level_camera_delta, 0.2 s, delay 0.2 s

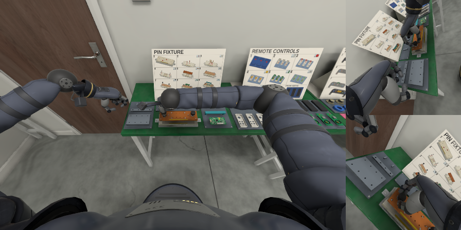R -50 471 383, -1 100 0, -27 0 96, 20, tips 15 29 124, 25 62 126, 7 66 126, -10 43 56, -22 42 51. L -261 422 367, 1 100 0, -81 1 -58, 11, tips 18 -28 106, 17 -66 108, 7 -43 74, -10 -40 66, -21 -39 59. Base. Head 0 52. Camera 1347, 0 79 62, 100 0 0

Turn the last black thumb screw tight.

R502501500500500499510t500496500i499508500m500504499r500497504l501498503 L500500500500500500501t500500500i500500500m500500500r500500500l500500500 B500500500 E499500
